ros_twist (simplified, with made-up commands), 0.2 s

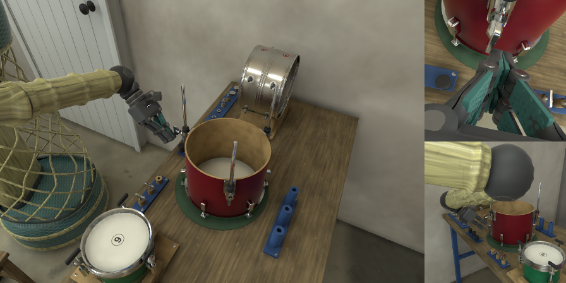R 773 -296 907, 61 -35 -71, -49 -87 1, 0. Base. Camera 904 -972 1556, 2 71 -70, 100 0 2

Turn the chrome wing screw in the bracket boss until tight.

twist: {linear: {x: 0.052, y: 0.092, z: -0.002}, angular: {x: 0.00, y: 0.00, z: 0.00}}
gripper: {position: 0.000}
cmd_vel: {linear: {x: 0.000, y: 0.000}, angular: {z: 0.00}}
